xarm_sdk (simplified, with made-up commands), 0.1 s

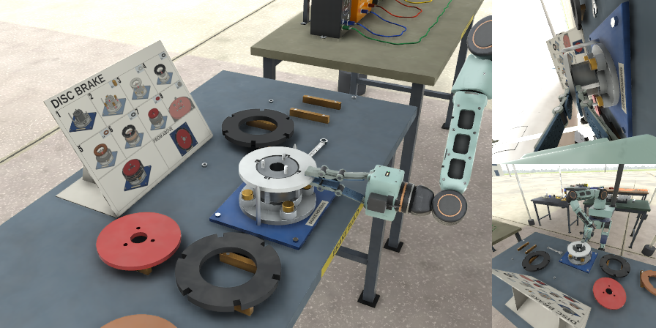R 614 40 101, 100 6 2, 2 0 -100, 9. Base. Camera 274 969 758, 41 -74 -53, -88 -47 -3
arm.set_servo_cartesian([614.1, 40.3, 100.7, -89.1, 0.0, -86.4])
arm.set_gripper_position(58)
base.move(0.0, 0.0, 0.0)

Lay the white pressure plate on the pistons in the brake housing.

arm.set_servo_cartesian([614.0, 40.3, 95.7, -88.3, 0.0, -86.4])
arm.set_gripper_position(1)
base.move(0.2, -0.1, 0.0)
